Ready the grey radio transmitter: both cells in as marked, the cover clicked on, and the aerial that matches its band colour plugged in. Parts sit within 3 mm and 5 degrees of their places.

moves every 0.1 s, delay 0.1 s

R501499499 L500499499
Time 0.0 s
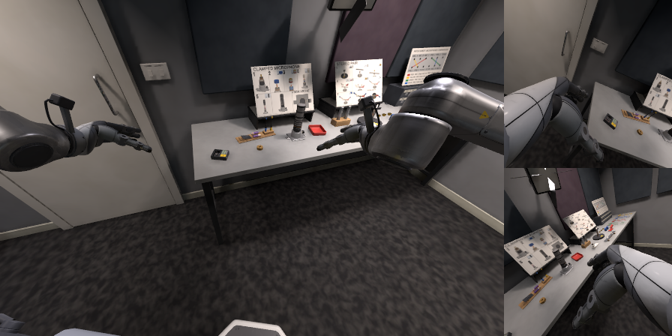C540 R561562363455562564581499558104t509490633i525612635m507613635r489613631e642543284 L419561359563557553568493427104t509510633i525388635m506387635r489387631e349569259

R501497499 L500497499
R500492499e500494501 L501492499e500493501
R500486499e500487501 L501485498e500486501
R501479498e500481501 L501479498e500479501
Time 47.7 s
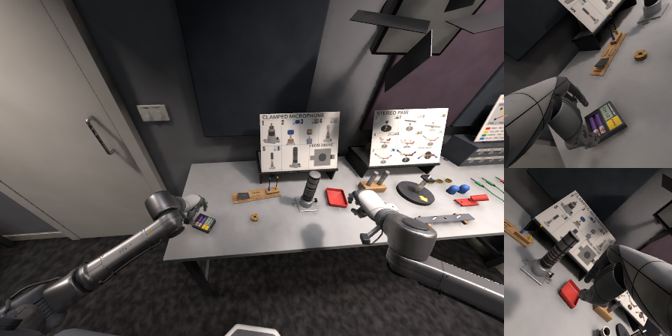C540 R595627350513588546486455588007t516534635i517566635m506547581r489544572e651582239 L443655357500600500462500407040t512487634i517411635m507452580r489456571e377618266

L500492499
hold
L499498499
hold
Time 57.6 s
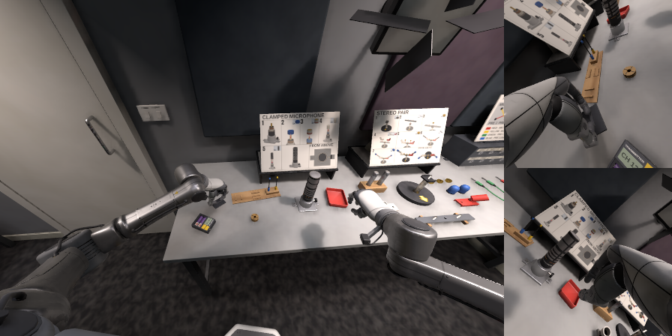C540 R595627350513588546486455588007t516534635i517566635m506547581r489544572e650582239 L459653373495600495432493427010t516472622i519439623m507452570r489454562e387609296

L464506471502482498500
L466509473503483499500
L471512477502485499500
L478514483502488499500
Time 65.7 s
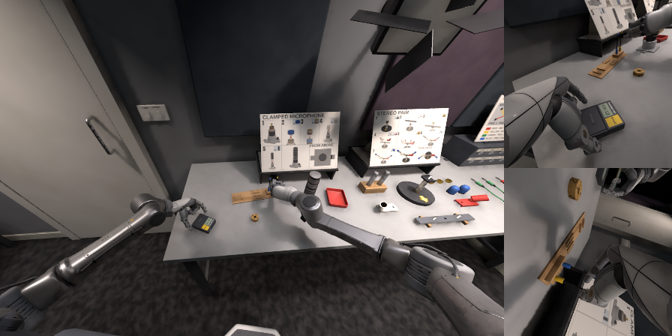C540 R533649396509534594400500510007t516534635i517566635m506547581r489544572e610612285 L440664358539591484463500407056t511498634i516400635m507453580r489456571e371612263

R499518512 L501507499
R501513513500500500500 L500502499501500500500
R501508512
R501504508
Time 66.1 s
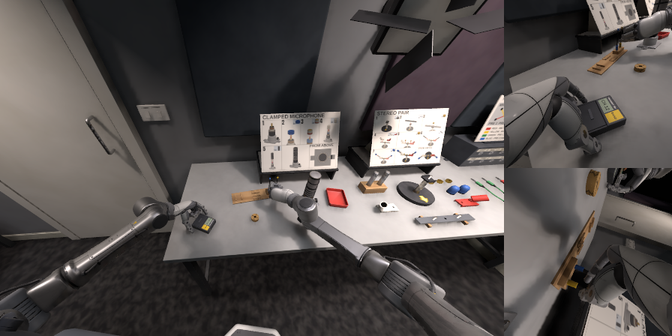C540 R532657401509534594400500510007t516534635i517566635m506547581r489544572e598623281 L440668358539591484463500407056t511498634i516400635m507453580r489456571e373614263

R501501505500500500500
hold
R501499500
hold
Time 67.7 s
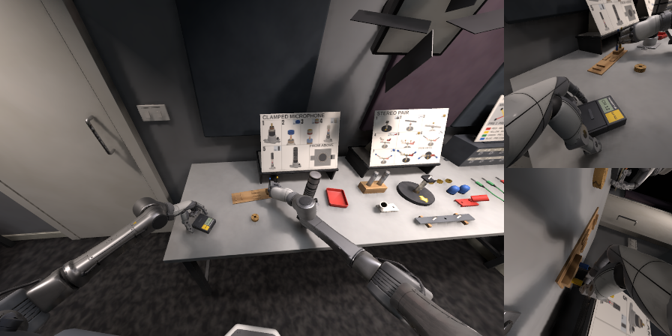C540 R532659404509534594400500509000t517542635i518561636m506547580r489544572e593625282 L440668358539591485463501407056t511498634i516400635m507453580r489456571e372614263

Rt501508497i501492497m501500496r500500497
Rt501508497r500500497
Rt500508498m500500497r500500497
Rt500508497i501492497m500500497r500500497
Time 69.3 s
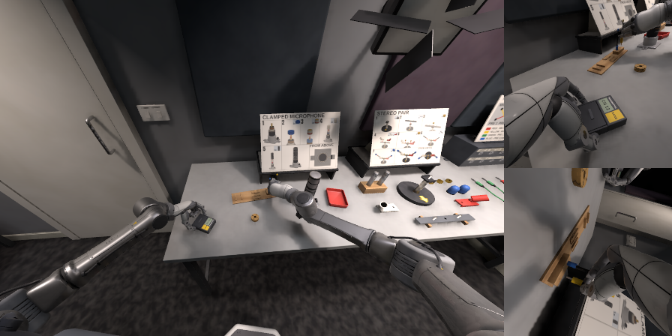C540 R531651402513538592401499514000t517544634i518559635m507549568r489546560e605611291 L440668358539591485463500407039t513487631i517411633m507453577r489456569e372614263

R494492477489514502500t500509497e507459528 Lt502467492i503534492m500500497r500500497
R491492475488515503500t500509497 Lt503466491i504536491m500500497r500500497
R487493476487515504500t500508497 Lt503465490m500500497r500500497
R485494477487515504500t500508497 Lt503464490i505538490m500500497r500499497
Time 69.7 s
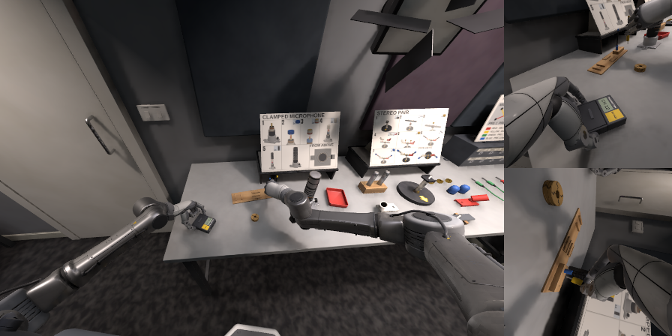C540 R529649393528552581406499533000t517544634i518559635m507549568r489546560e610594302 L440668358539591485463500407038t513486631i516410633m507453573r489456565e372614263

R484494477488515504500t500508497 L501501499t503464490i505539490m500500497r500499497
R483495477489516505500t500508497 Lt503463489i504540489m500500497r500499497
R482495478489516507500t500508498e480505509 Lt503462488i502541488m500499497r500499498
R481496479490515507500t500508498 Lt503462488
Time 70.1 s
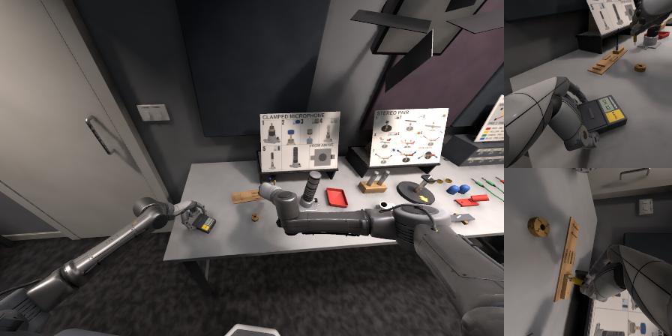C540 R523648383539566564415500553000t517544634i518559635m507549568r489546560e605592307 L440668358539591485463500407038t513485632i518410633m507452569r489455561e373614263

R481497480490515508500t500508498 Lt504462488i504542488r500498499
R481498480490516508500t500508497 Lt503461488
R481498481491516509500t499508497 Lt504461488
R481499481492515509500t499508497 Lt503462488
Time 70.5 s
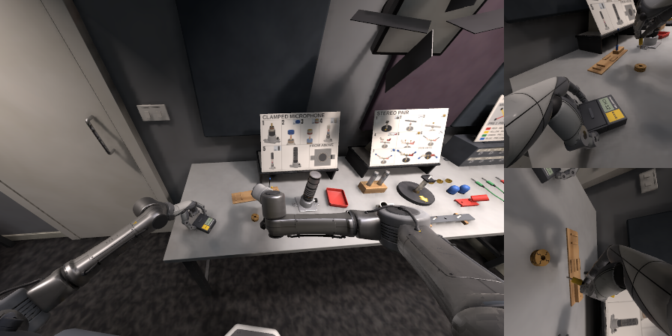C540 R516648374543579544429500570000t517544634i518559635m507549568r489546560e597596308 L440668358539591485463500407038t513485632i519410633m507452568r489453560e373614263

R482500481492515509500t499508497 Lt504462488
R482501482493515510500t499508497e479514498 Lt504462488
R482501482494515510500t499508498 Lt504462488
R482502482494515510500t499508498 Lt504462488
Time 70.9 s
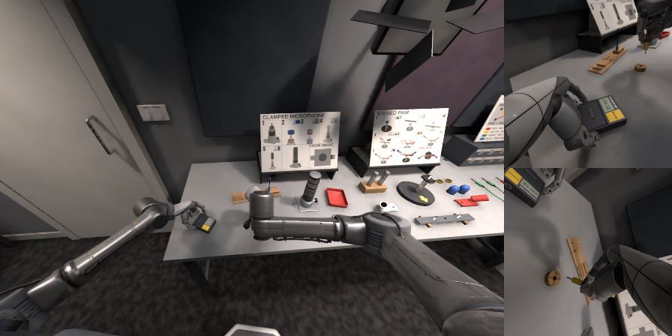C540 R508649366539589526445500584000t517544634i518559635m507549568r489546560e589603308 L440668358539591485463500407038t513485632i519410633m507452568r489453560e373614263

R482503482494515511500t499508497 Lt504462487
R482504483495515511500t499509497 Lt505462487
R482504484496515511500t499508497 Lt505462488
R482505484496515511500t499508497 L501501499t505462488i502543487
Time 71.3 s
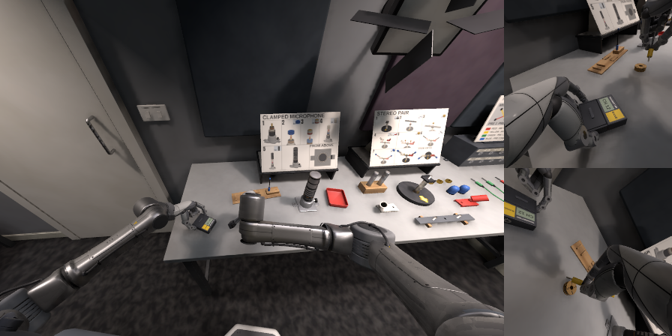C540 R500651358528595511464500593000t517544634i518559635m507549568r489546560e581610304 L440668358539591484463500407038t513484631i520409633m507452568r489453560e373614263

R482505484497515512500t499508497 Lt505462488
R482506484498515512500t499508497 Lt505462488
R482507484499515512500t499508498e482517485 Lt505462488
R481508484499515512500t499508498 Lt506462488
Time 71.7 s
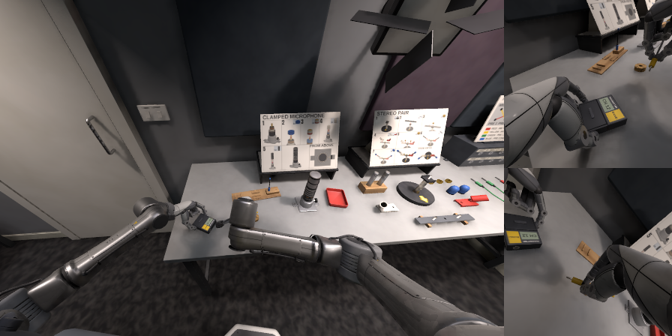C540 R492654352513599502485500599000t517544634i518559635m507549568r489546560e573619298 L440668358539591484463500407038t513484632i519409633m507452568r489453560e373614263

R481508485499515512500t499508497 Lt506462487
R481509486500515512500t499509497 Lt506462487
R481509487502515512500t499508497 Lt506462488
R481511487502515512500t499508497 Lt506462488
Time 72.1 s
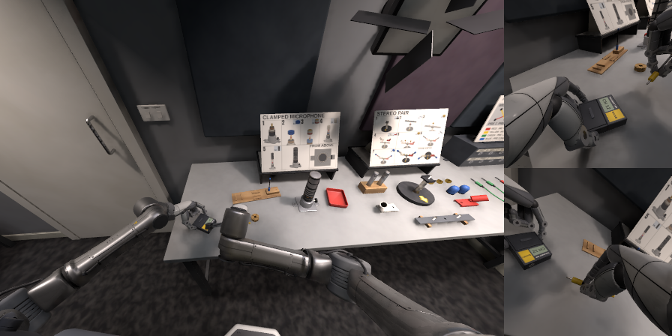C540 R483657346496600500507500600000t517544634i518559635m507549568r489546560e566626291 L440668358539591484463500407038t513484632i519409633m507452568r489453560e373614263

R480512488502515512500t499508497
R480513490503515512500t499508498e482513480
R481514493504514512500t499508498e484511482
R484514495504513510500t499509497e485509483
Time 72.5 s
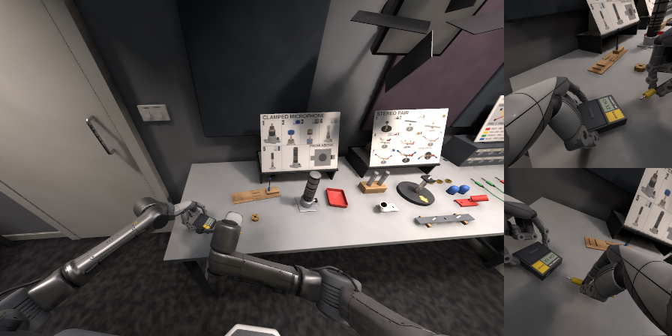C540 R474662342479598506528500596000t517543634i518559635m507549568r489546560e558632282 L440668358539591484463500407038t513484632i519409633m507452568r489453560e373614263

R487512497504511509500t499509497
R491509499503508506500t499508497
R495505500502505504500t499508497e496499500
R498502500t499508497e500497505
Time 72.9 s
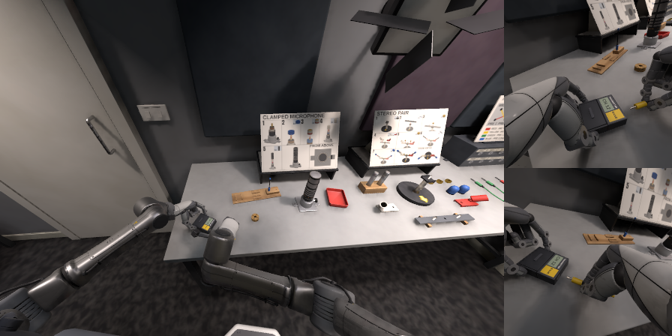C540 R469667342470594514542500591000t517544634i518559635m507549568r489546560e553635275 L440668358539591484463500407038t513484632i519409633m507452568r489453560e373614264

R500501500t499508497e501498504
Rt498508497e500500502
R501499499t498508498
Rt498508498
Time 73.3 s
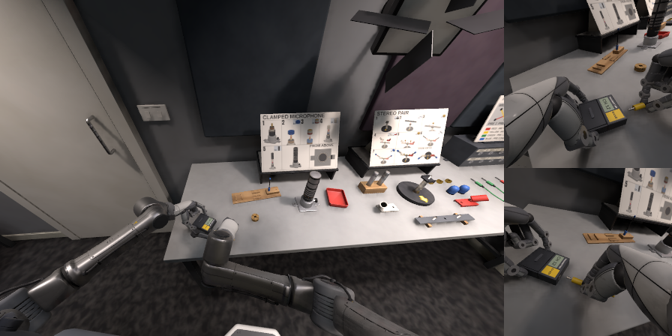C540 R468668342469594515543500590000t517544634i518559635m507549568r489546560e553635277 L440668358539591484463500407038t513484632i519409633m507452568r489453560e373614263

Rt498509497
Rt498509497
Rt498509497 Lt509462487
Rt498508497 Lt509462487
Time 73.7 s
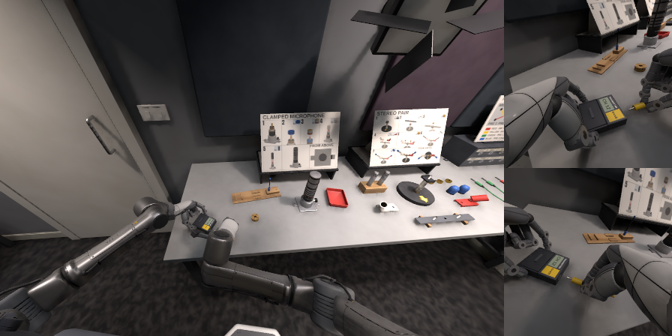C540 R468667342469594515543500590000t517544634i518559635m507549568r489546560e553635277 L440668358539591484463500407038t513484632i519409633m507452568r489453560e373614263

Rt498508497 Lt509462487
Rt498508497 Lt509462487
R500500499500500501500t498508497 Lt509462487
Rt498508497 Lt509462488
R498501499501499501500t498508497 Lt509462488
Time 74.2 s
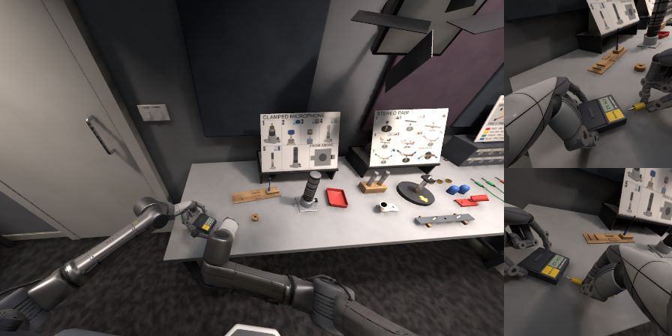C540 R468667342469594515543500590000t517544634i518559635m507549568r489546560e553635277 L440668358539591484463500407037t513484631i519409633m507452568r489453560e373614263

R496502499501498502500t498508497 Lt510462487
R496502499501498502500t498508498 Lt510462487
R497501499501498502500t498508498 Lt510462487
R498500500t498509497 Lt510462487
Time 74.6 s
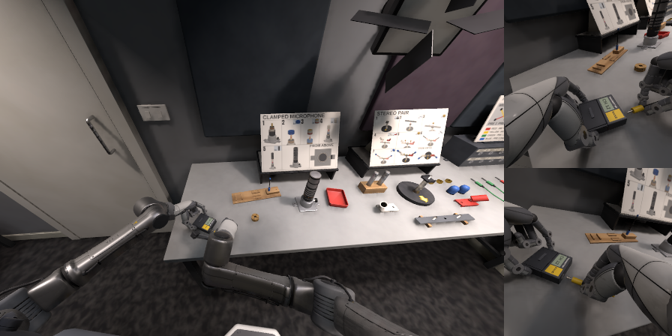C540 R467668342467593515541500591000t517543634i518559635m507549568r489546560e553635276 L440668358539591484463500407037t513484631i519409633m507452568r489453560e373614264

Rt498509497 Lt510462487
Rt498509497 Lt510462487
Rt498508497 L501501499t511462487
Rt498508497 Lt511462487
Rt498508497 Lt511462487
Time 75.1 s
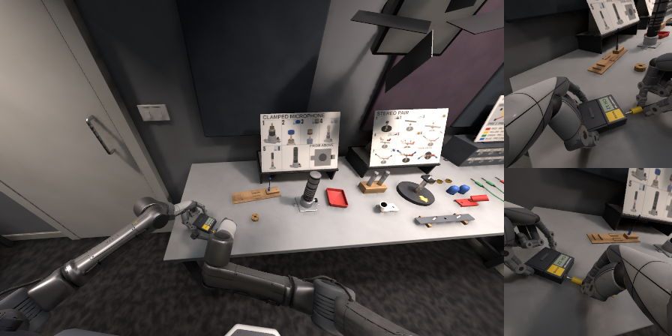C540 R466669342466593515540500592000t517544634i518559635m507549568r489546560e553635276 L440668358539591484463500407037t513484631i519409633m507452568r489453560e373614264

Rt498508497 Lt511462487
Rt498508497 Lt511462487
Rt498508497 Lt511462487
Rt498508497 Lt511462487
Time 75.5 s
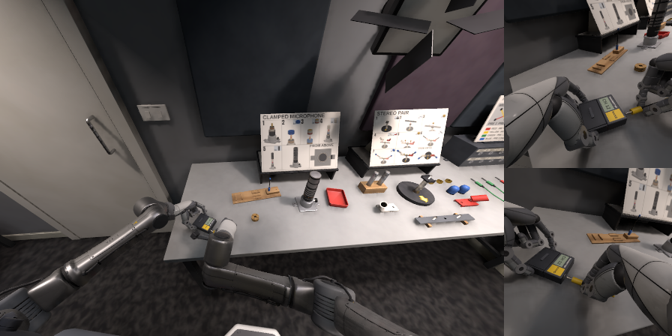C540 R466669342466593515540500592000t517544634i518559635m507549568r489546560e553635276 L440668358539591484463500407037t513484631i519409633m507452568r489453560e373614263

Rt498508498 Lt512462487
R499499500t498508498 Lt512462487
R497499501t498509497 Lt512462487
R496499502t498509497e496496506 Lt512462487
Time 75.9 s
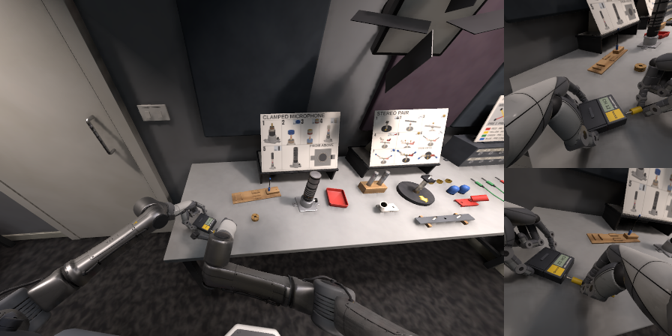C540 R466668342466593515540500592000t517544634i518559635m507549568r489546560e553635276 L440668358539591484463500407037t513484631i519409633m507452568r489453560e373614263

R495499502t497508497e497494509 Lt512462487
R496499501t497508497e498493511 Lt512462487
R497500500t497508497e500494511 Lt513462487
R499499500t497508497e500495509 Lt513462487
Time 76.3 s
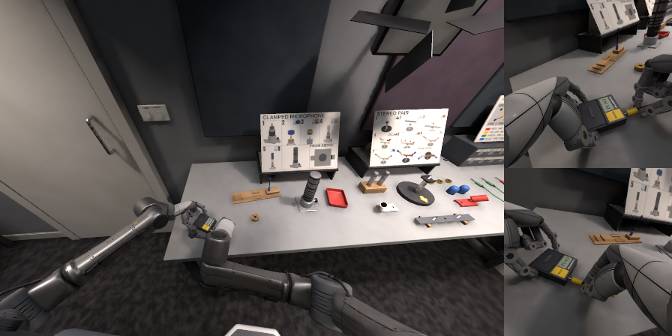C540 R463669343466593515540500592000t517544634i518559635m507549568r489546560e552633279 L440668358539591484463500407037t513484631i519409633m507452568r489453560e373614263

R500499500t497508497 Lt513462487i501544487
Rt497508497 Lt513462487
Rt497508497 Lt513462487i504542489
Rt497507498i502491497 Lt513462487
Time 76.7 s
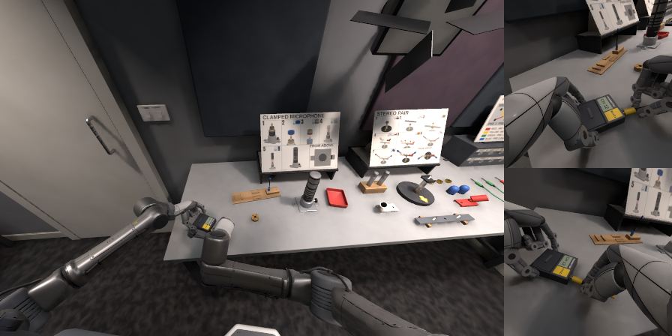C540 R463669344466593515540500592000t518545634i517560635m507549568r489546560e552632281 L440668358539591485463500407038t513484632i514409632m507452568r489453560e373614263

Rt497506498 Lt513462487
Rt497506498 Lt513462487
R500499500500498501500t497506498 Lt512462487
R501499501501495502500t497506498 Lt512462487
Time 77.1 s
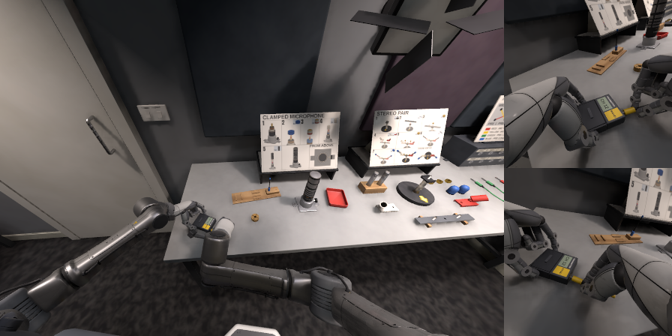C540 R463669343466593515540500592000t518545634i518560635m507549568r489546560e552632281 L440668358539591485462501407038t513484631i514409633m507452568r489453560e373614263

R501500502501492502500t497505499i501492498 Lt512462487
R502500503501491503500t498503499i500495499m500500501r500500502 Lt512462487
R501500502501493503500t498504499m500499503r500499503 Lt512462487
R500500501t498505498i501494498 Lt511462487
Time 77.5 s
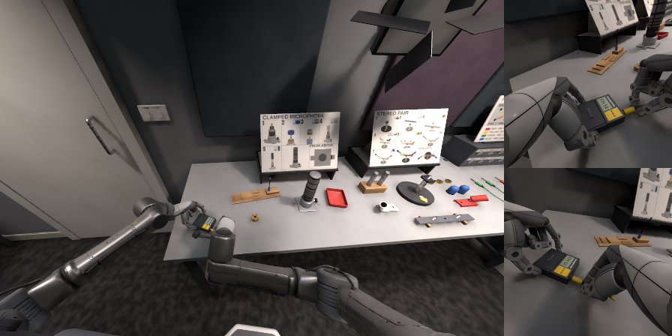C540 R463669345461591512530500595000t517543634i518559636m507548568r489546561e557632282 L440668358539591485462501407037t513484631i514409633m507452568r489453560e373614263

R498500501t498506498 L502502498t511462487i507543489
R496500501t498507498i501493498 L503502498t511462487
R494500502t498508497i501493497m500501499r500500499 L505501498t511463488
R493500502500500500500t498507497i501492497m500501498r500501498 L506501497t511463488
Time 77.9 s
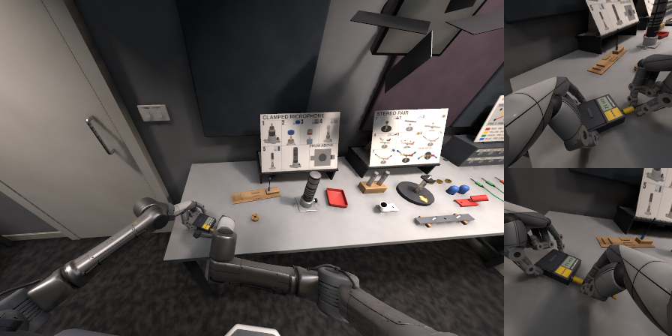C540 R462669345461591512528500596000t518545634i518559635m507548571r489545563e558631283 L440668358539591485463501407037t513484631i515409633m507452568r489453560e373614263

R493500502t498507497 L507502497t511463488
R493499501t498506498m500500498 L507502496t510463488
R492499501t498507498r500500499 Lt510463488
R492499501 L508502496t510463488
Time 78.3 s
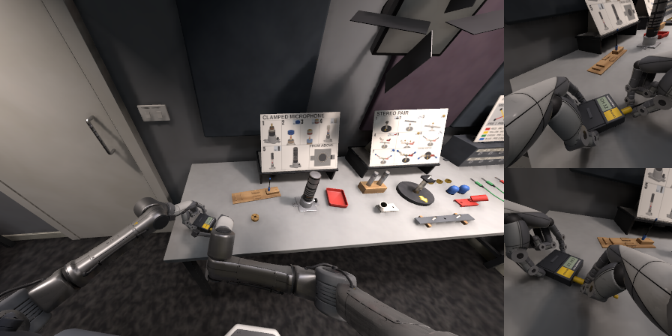C540 R461669346461591512529500596000t518545634i518558635m507549568r489546561e556631283 L440668358539591485463501407037t513484631i515409633m507452568r489453560e373614263

R493500501 Lt503462488
Lt503462488
Lt504462488
R498499500t500507498 Lt504462488
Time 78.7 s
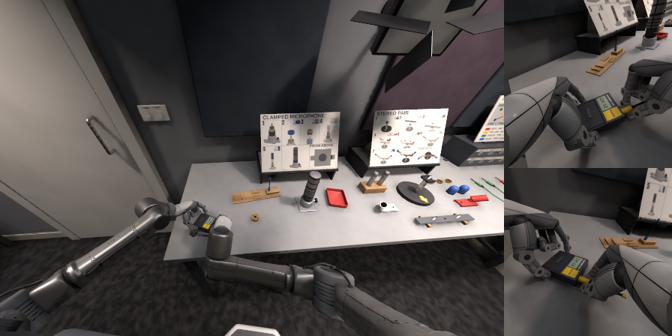C540 R459669346461591512528500596000t518545634i518557635m507549568r489546560e555631283 L442668358539591485463501407037t513484631i515409633m507452568r489453560e374615263

Rt500507498 Lt504462488
Rt500507498i501494498 Lt504462488
Rt500507498 Lt504462488
Rt500507498 L502503497t504462488
R501500499t500507498 L501503498t504462488
R502500499t500507498 L500503498t504462488
R504500498t500507498 L499503499t504462488
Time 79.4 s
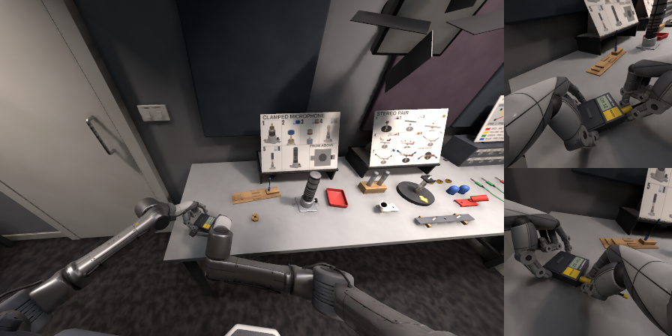C540 R459669346460591512528500596000t518546634i518558635m507549568r489546560e554631283 L442668358540591485463501407037t513484631i515409633m507452568r489453560e374615263

R505500498t500504499i501495499m500500501e504499502 L498503499t504462488
Rt500503499i501496499m500500502r500500502 Lt504462488
R504500499t500504498i501495498m500499502r500499502 Lt504462488
Rt500505498i501494498 Lt504462488
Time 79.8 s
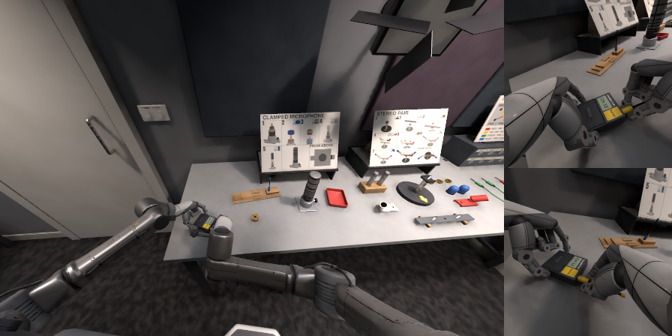C540 R460669346460591512528500596000t518545634i518559636m507548569r489546561e555631284 L441668358540591485463501407037t513484631i516409633m507452568r489453560e373615263

Rt500506498i501493498 Lt504462488
Rt500507498m500501499r500501499 Lt504462488
Rt501507498i501493497 Lt504462488
Rt501507498i501492497m500501498 Lt505462488
Rt501507497r500500499 Lt505462488
Rt500507498 Lt505462488
Rt500507498 Lt505462488
Rt500504499i500496499 Lt505462488
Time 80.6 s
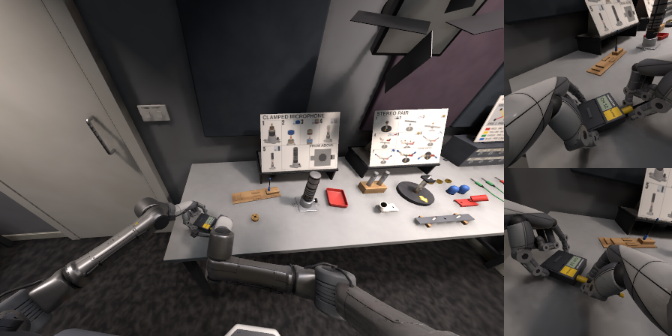C540 R460669346460591512528500596000t518546634i518558635m507549568r489546561e556631284 L441668358540591485463501407037t513483631i516408633m507452568r489453560e373614263

R502499499500501499500t500500499i501500500 Lt505462488
R503499499500502499500t500499500i500501500 L500503498500500501500t505462488
R502499499500502499500t500499500 L500503498500500502500t505462488
R502499498500503498500t500499500i500501500 L501502498501500503500t505462488
R503499498499504498500t500499500 L501502498501500503500t506462488
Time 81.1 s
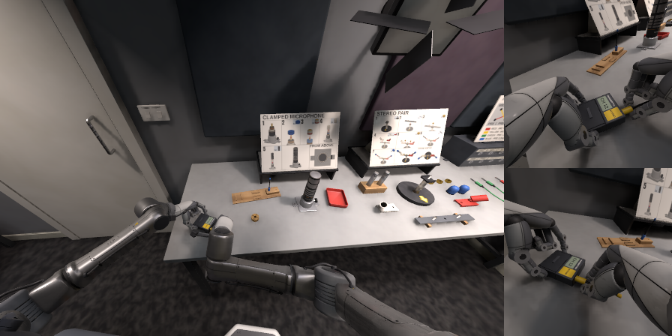C540 R461669346462592512530500595000t517544634i518560636m507549568r489546561e555631283 L441668358539591485463501407037t513483631i516408633m507452568r489453560e374615263

R503499497499504498500t499495500i499505500m500500501r500500501 L501502498501500503500t506462488
R503498497499503498500t498490500i498508499m500501504r500498505 L501502498501500503500t506462488
R502498498499503498500t498489500i498509499m500498507r500499506 L501501498501500503500t506462488
R502498498499503498500t499493500i500504500m500496506r500499506 L501501498501500503500t506462488
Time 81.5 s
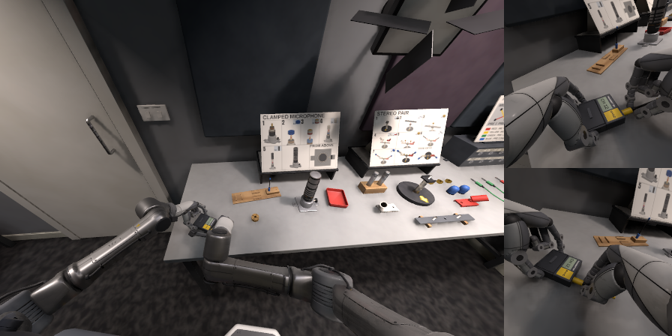C540 R462669345465593513535500594002t517539634i517565635m507549570r489545562e553631282 L441668358535593487463501407037t513484631i516409633m507452568r489453560e374615262

R503499498500503498500t500499500i500500501m499498505r500499505 L501501498501500503500t506462488
R502499498500502499500m499500505r500499504 L501501498501500504500
Ri500498500
L501501498
